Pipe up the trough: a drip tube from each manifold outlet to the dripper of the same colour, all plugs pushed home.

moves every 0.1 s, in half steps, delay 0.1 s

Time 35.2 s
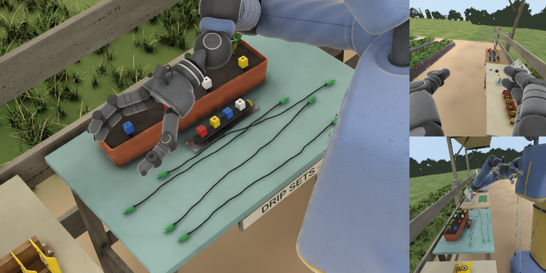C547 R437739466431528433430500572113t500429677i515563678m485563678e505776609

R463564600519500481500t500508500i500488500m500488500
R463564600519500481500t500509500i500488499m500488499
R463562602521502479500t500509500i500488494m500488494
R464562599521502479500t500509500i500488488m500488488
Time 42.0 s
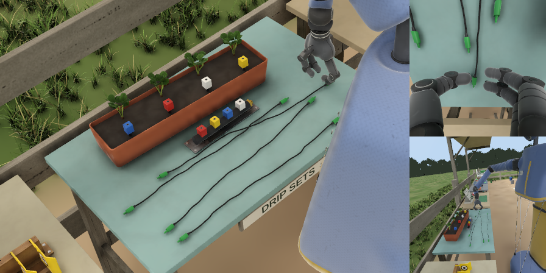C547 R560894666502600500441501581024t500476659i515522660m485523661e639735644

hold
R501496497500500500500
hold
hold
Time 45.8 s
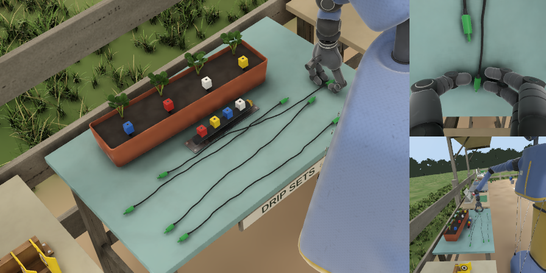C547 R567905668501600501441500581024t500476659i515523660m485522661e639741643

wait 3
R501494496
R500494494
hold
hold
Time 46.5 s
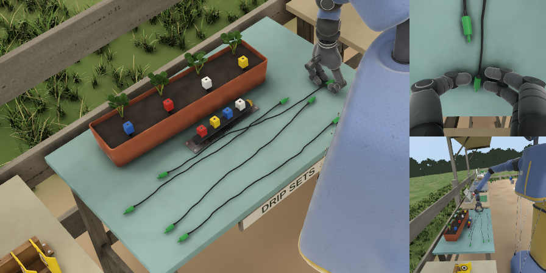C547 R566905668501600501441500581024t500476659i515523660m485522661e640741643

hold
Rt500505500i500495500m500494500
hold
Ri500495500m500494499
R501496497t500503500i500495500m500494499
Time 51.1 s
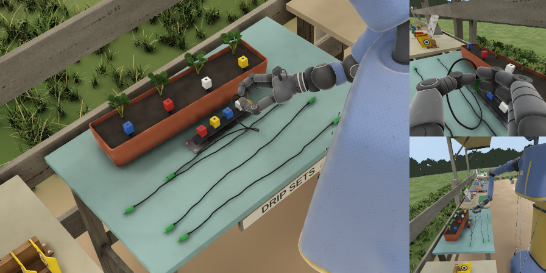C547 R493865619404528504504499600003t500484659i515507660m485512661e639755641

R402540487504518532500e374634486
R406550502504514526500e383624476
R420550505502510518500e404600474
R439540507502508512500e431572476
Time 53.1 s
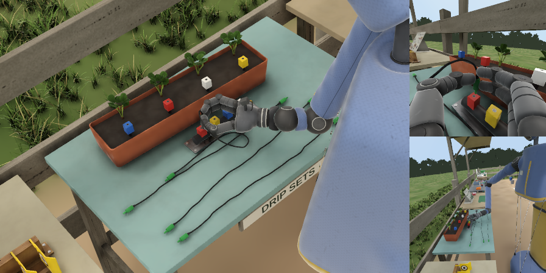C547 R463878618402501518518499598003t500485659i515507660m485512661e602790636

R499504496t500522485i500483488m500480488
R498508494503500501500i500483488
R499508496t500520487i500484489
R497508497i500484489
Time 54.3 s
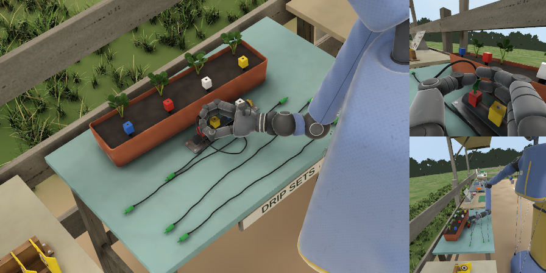C547 R461882617402501518518499598000t500487658i515505660m485511661e600794634

R497500499
R497500499502500499500
R497500499
R497502497
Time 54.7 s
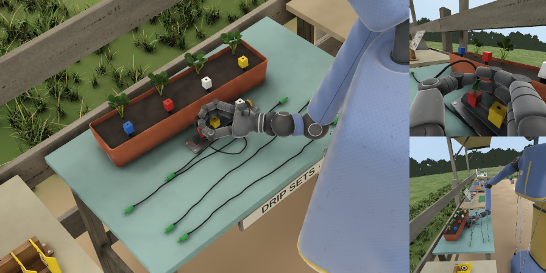C547 R460883618402501518518498598000t500486659i515505660m485511661e599795634

hold
R501496497
R499496498
hold
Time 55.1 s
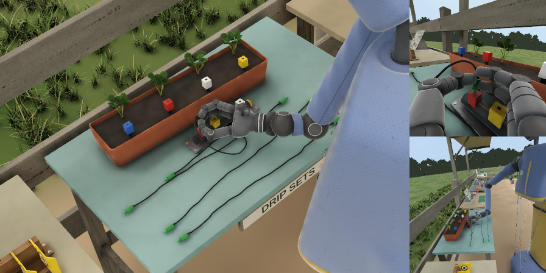C547 R460883618402501518518498598000t500486659i515505660m485511661e599795634

hold
hold
hold
R501498497
hold
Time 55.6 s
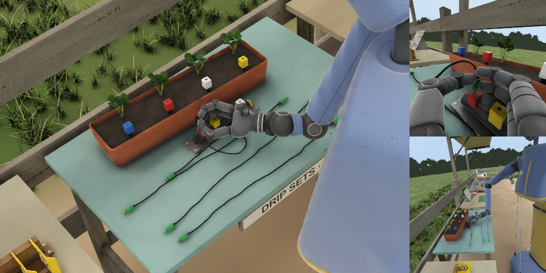C547 R460883618402501518518498598000t500486659i515505660m485511661e599795634

hold
R503500497
R505502496
R505504496
R505506496
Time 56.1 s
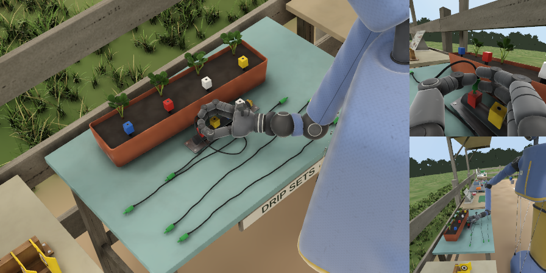C547 R460883618402500518518498598000t500486659i515505660m485511661e599795634

R505506494502500499500
R506510494
R502510493
R502512493
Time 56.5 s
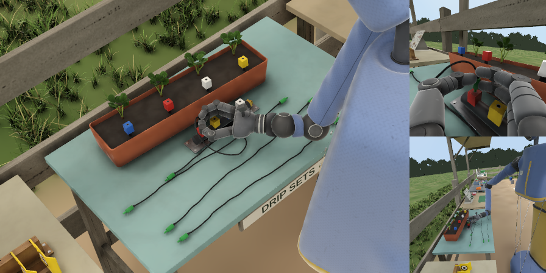C547 R460884618402500519519498598000t500486659i515505660m485511661e599796633

R502512493
R504516492
R504520492
R504522492
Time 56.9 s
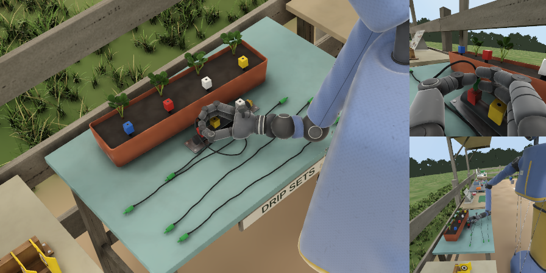C547 R460885618402500519519498598000t500486659i515505660m485511661e599797633

R504526492
R504528492
R503524495
R503528495
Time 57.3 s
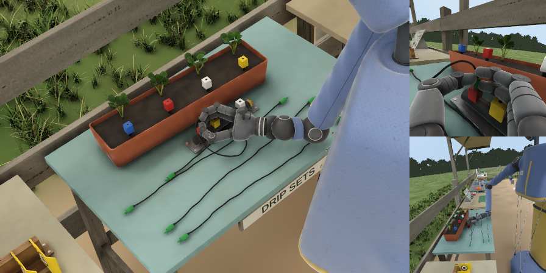C547 R460886617402500519519497598000t500486659i515504660m485511661e599798632

R499498498500500500500
R501498497
hold
R501500496500500500500
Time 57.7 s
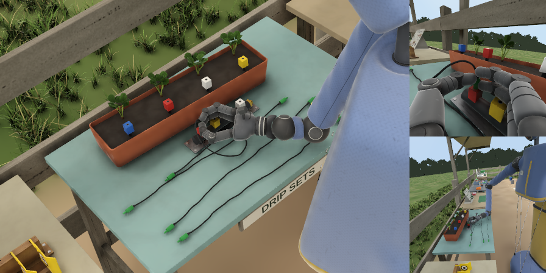C547 R460886617402500519519497598000t500486659i515504660m485511661e599798632

hold
hold
R503498495498500501500i500483488
Rt500515489i500492492m500487491
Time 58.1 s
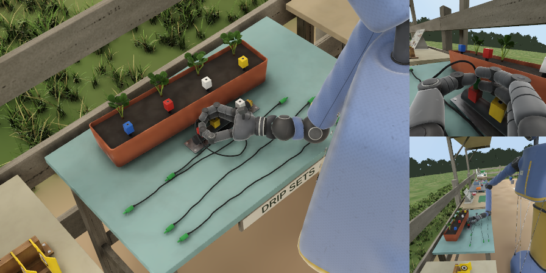C547 R460886617402500519519497598000t500486659i515504660m485511661e600798632

Rt500500496i500507498m500501496
Rt500491501i500516500m500510499
Rt500489501i500517500m500511499
Rt500490501m500511501
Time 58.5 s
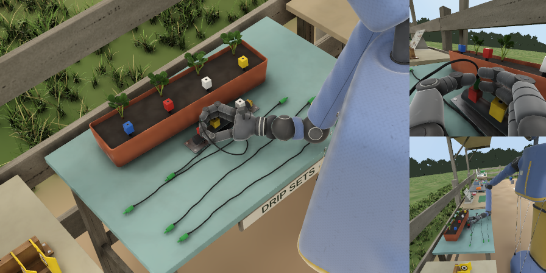C547 R460886617402500519519498598006t500484657i515511659m485514659e600798632

Rt500496500i500505501m500508501
R501496497m500505500
R509496495t500501500m500503500
R523494493499498498500
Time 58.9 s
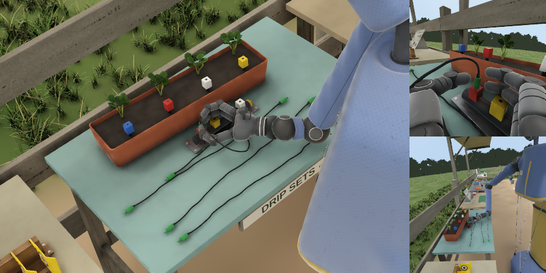C547 R461886617402500519519498598027t500475659i515523660m485525660e600798632

R545488490500496494500m500498500e532468515
R566480490498492486500m500496500e553440527
R577478490496484474500e573402540
R582480495495478464500e589372543
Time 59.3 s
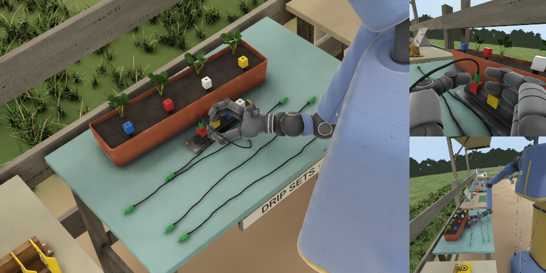C547 R467885616402503517517498599026t500476659i515523660m485526660e607791635

R580482506497474457500e601364535
R571488519498472454500e603376520
R562492531499470452500e592386511
R554494537501470451500e575402504
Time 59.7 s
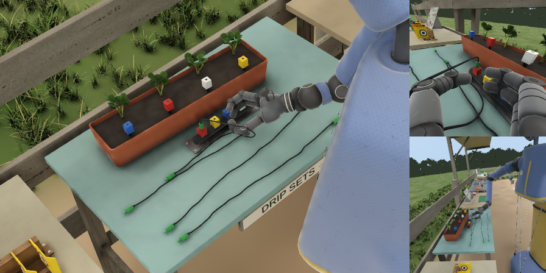C547 R483883616404529503502498600024t500476659i515523660m485523660e626766642

R552496538504470453500e555418501
R551496541508470451500t500498500
R547498544509468449500t500499500
R549498548513468443500
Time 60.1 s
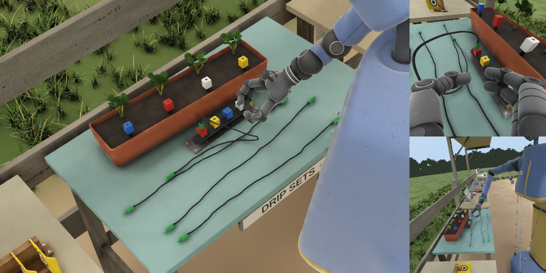C547 R496883624422561485480498598024t500476659i515523660m485523660e638749642

R552500551517466442500
R560500557524462438500
R567504560531458433500e409464529
R571516564536460436500e386472530
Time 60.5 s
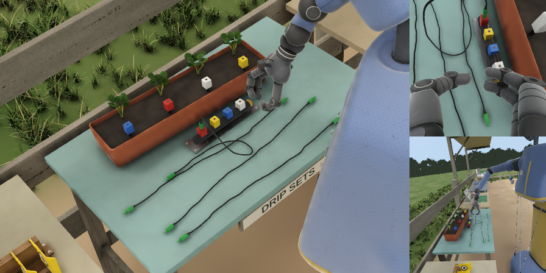C547 R509885635455587480456499590025t500475659i515523660m485523660e633741645

R570534562538462440500
R556552545532470454500
R531562524520480471500
R514556510512490484500
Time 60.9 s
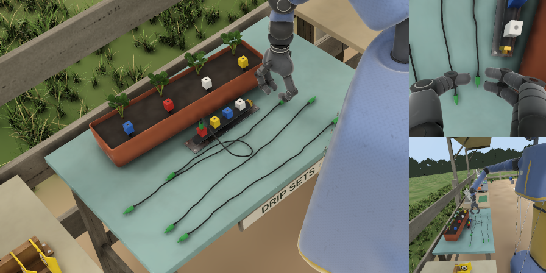C547 R524892648494600495434500576025t500475659i515523660m485523660e614738649

R503538503
R501518497
hold
hold
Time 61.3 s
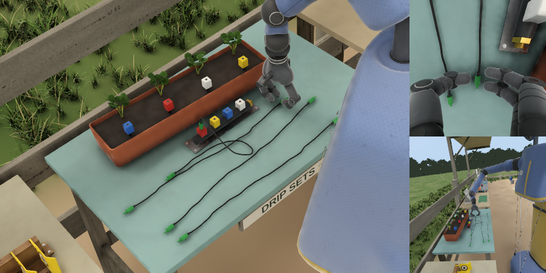C547 R525901649501600500431501573025t500475659i515523660m485523660e606742650

hold
hold
R501500497
R502506499
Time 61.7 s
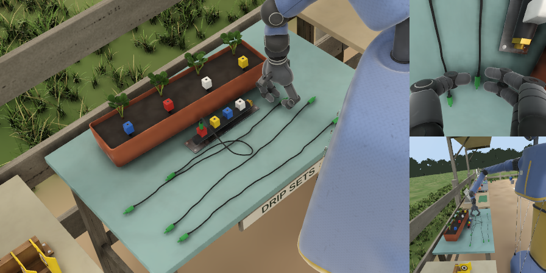C547 R525901649501600500431501573025t500475659i515523660m485523660e606742650

R500508500502498499500e499518498
R499508498e503524497
R499508498503498501500
R502508499
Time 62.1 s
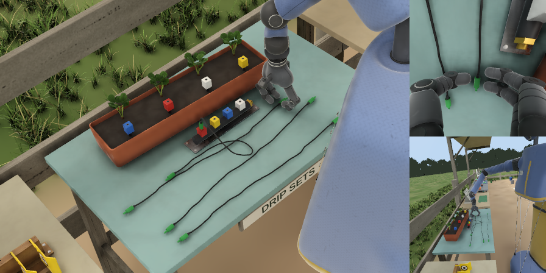C547 R525904650502600501431501572025t500475659i515523660m485523660e606745650

R502506499500498500500
R503506501500498500500
R503506501
R503506501
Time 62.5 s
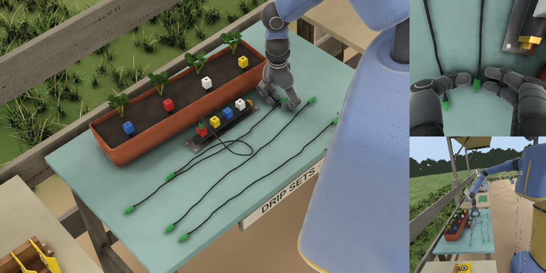C547 R526906650501600501429500571025t500476659i515522660m485523660e606746649

R501496497t500501500
R501496497
hold
hold
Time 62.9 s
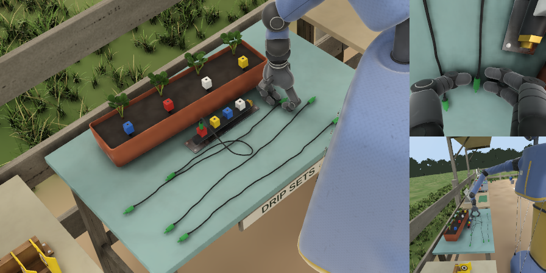C547 R526906650501600501429500571024t500476658i515522660m485522660e606746649

R501496497
hold
Rt500504500i500496500m500496500
R502498499i500495500m500495500
Rt500504500i500495500m500495500
Rt500503500i500495500m500495500
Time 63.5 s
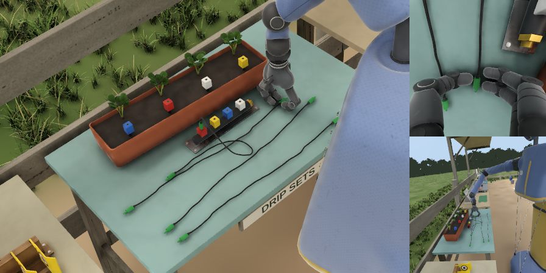C547 R526906651501600501430500571017t500480658i515519660m485519660e606746649

Rt500503500i500495500m500495500
R501500496t500503500i500495500m500495500
R501502496t500503500i500495500m500495500
R499504498t500499500i500495500m500500501
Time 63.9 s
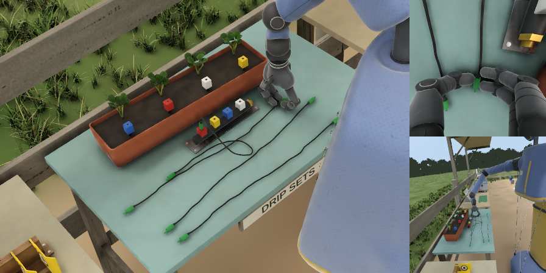C547 R526906650501600501430500571008t500483658i515513660m485514660e606746649

Ri500495500m500501500
Ri500495500
R503504495i500495500
hold
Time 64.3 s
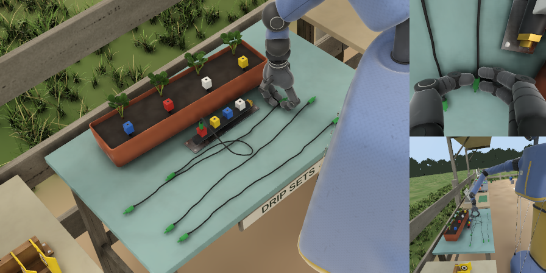C547 R526906651501600501430500571007t500482658i515510660m485513660e606746649

Ri500496501
Ri500496501
R503506495i500495500
Rt500501500i500500501
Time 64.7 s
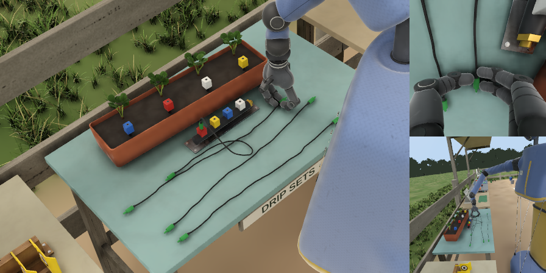C547 R525906651501600501430500571007t500481658i515507660m485514660e606746649

R505504494t500504499i500498499m500498499
Rt500507498i500496498m500495498
Rt500508497i500495497m500494497
hold
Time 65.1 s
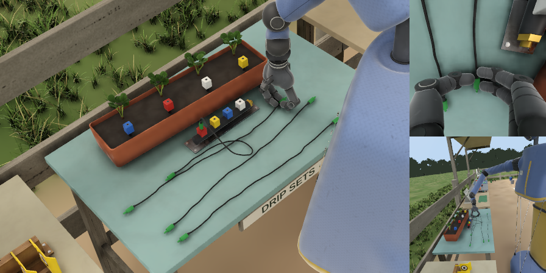C547 R526906651501600501430500571005t500483658i515507659m485514660e606746649

Ri500494497
Ri500494498
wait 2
R503494495
R503482497500500500500
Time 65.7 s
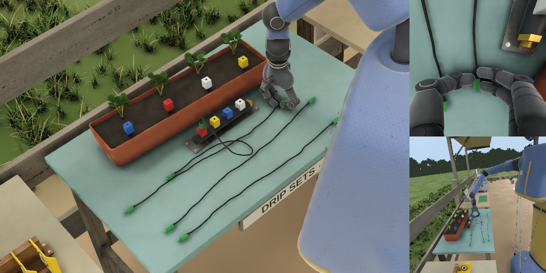C547 R526906651501600501430500571004t500484658i515507659m485513659e606746649

R501458497497502503500
R501432497492504507500
R504406499483508518500e586460492
R502390499472512530500e616458482
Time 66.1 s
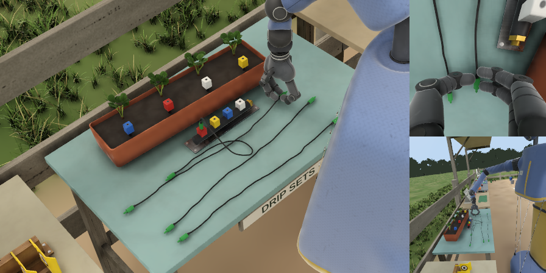C547 R526896650497600497431500572004t500484658i515507660m485513659e612743649

R491386492461518544500e635468470
R472394484454522554500e620484468
R447420471454522561500
R426448458455522563500
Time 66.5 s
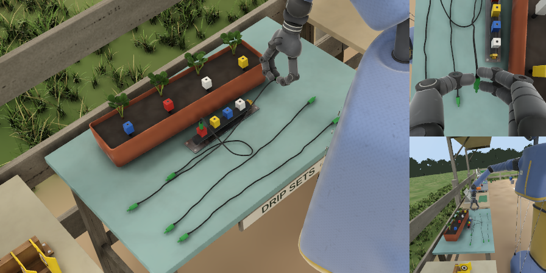C547 R521875648465590474442500581004t500484658i515507660m485513659e637736644

R420466454461522561500
R425476457466520557500
R432484457469520556500
R433490460475518554500
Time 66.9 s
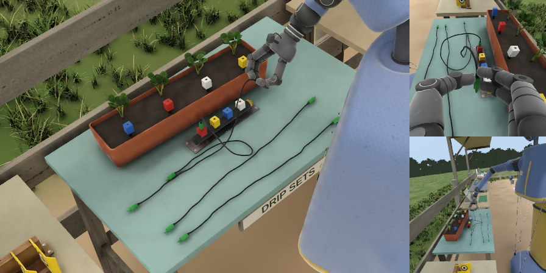C547 R504867639430560461454502589004t500484658i515507660m485513659e646741641

R433502462478518549500
R432516465481516546500
R429530468482516543500e419608503
R427542469484516543500e406624494
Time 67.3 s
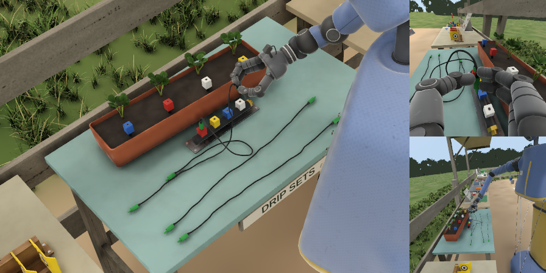C547 R489868632411528464463502593004t500484658i515507660m485513659e639754641

R432544471488514535500e413628484
R441546473493510523500e428610479
R453536477496506514500e446580482
R467526483
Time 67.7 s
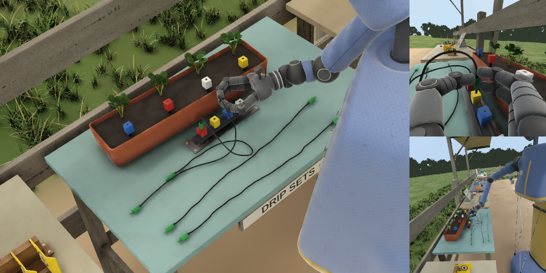C547 R475877627405507469469503595004t500484658i515507660m485513659e622775639

R484514490t500507497i500493496m500494498
R494502495500502500500
R499498496
hold
